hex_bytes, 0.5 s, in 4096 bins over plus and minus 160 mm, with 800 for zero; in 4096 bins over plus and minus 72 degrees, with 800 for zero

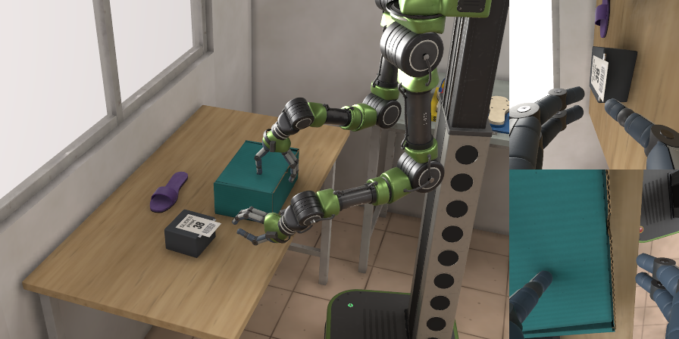R 64 1123 1848, 0 100 0, 94 0 -34, 93, tips 0 -56 146, 12 54 146, -12 54 147. L -46 1140 1585, -88 22 42, 20 97 -10, 22, tips 0 20 145, 12 -19 147, -12 -19 147. Base. Camera 1255, 0 51 86, 100 0 0

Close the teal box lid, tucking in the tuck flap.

8157B16817FB7E880172F80089D7F58007558018007677FF7F685090583E8007FDD29800800800800800800800800800800800800
